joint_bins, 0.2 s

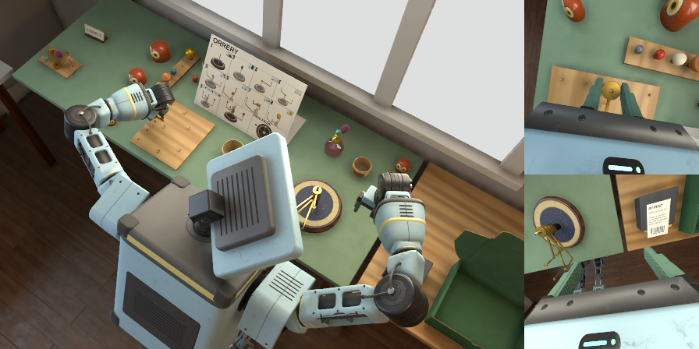R joints -2 133 31 106 127 -79 33, 447 -339 301, -1 0 -100, 0 -100 0, 110. L joints 120 74 -115 94 -115 81 116, 462 586 64, 1 45 -89, 100 -1 1, 31. Torso joints 434. Base. Camera -224 -368 1635, 40 25 -88, 57 -82 2

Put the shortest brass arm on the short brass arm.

128 128 128 128 128 128 128 255 134 130 133 132 130 140 124 1 128 128 128 128
